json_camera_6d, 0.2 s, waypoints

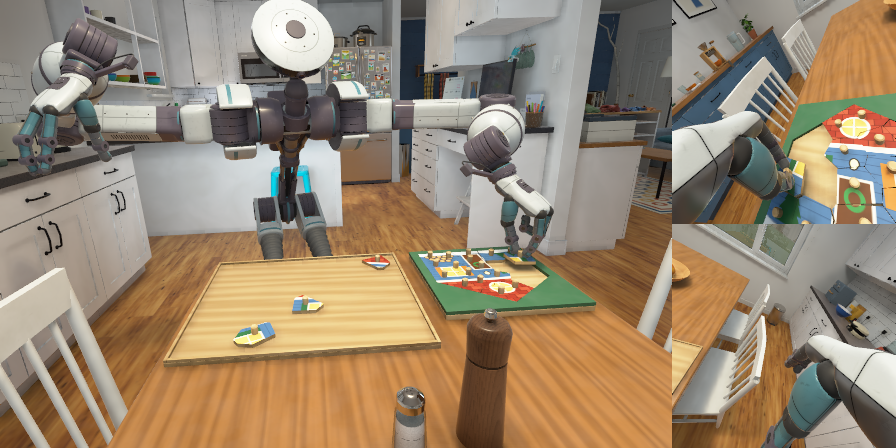R -525 -130 778, 4 95 31, -29 31 -91, 119, tips 21 -14 152, 30 130 154, 6 130 155. L 437 56 909, 3 95 32, -71 -20 68, 0, tips 22 -44 153, 25 -72 154, 9 -56 78. Base. Camera 407, -4 -95 -31
{"right": {"position": [-0.525, -0.130, 0.778], "rotation": [0.955, 0.051, -0.291, -0.292, 0.305, -0.906], "gripper": 0.119, "thumb": [0.021, -0.014, 0.152], "index": [0.030, 0.130, 0.154], "middle": [0.006, 0.130, 0.155]}, "left": {"position": [0.437, 0.056, 0.909], "rotation": [-0.708, 0.245, -0.663, -0.706, -0.205, 0.678], "gripper": 0.000, "thumb": [0.022, -0.044, 0.153], "index": [0.025, -0.072, 0.154], "middle": [0.009, -0.056, 0.078]}, "base": [0.000, 0.000, 0.000]}

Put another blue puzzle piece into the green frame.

{"right": {"position": [-0.526, -0.130, 0.778], "rotation": [0.955, 0.051, -0.291, -0.292, 0.305, -0.906], "gripper": 0.119, "thumb": [0.021, -0.014, 0.152], "index": [0.030, 0.130, 0.154], "middle": [0.006, 0.130, 0.155]}, "left": {"position": [0.436, 0.061, 0.910], "rotation": [-0.709, 0.248, -0.660, -0.705, -0.203, 0.680], "gripper": 0.000, "thumb": [0.024, -0.053, 0.151], "index": [0.026, -0.064, 0.152], "middle": [0.009, -0.056, 0.078]}, "base": [0.000, 0.000, 0.000]}
